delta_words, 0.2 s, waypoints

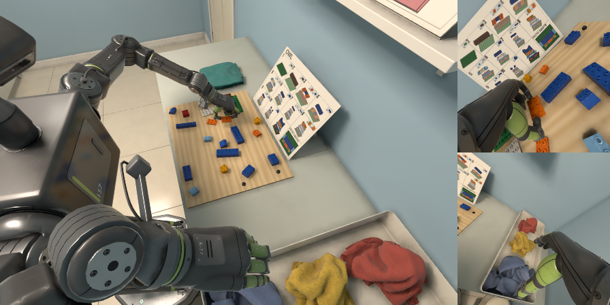R -21 406 86, 0 100 0, 99 0 16, 96, tips 15 -12 123, 21 106 124, 4 106 125, -13 107 122, -28 104 102. L -33 757 754, 0 100 0, -100 0 -10, 27, tips 16 -18 107, 17 -75 108, 6 -45 63, -10 -42 56, -22 -42 51. Base. Camera 820, -2 80 60, 100 3 0

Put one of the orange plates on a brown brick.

R right 0 L right 10 down 4 away 50 ccw 4 close 15t500488496i502512495m500500500r500501501l500500500 B500500500
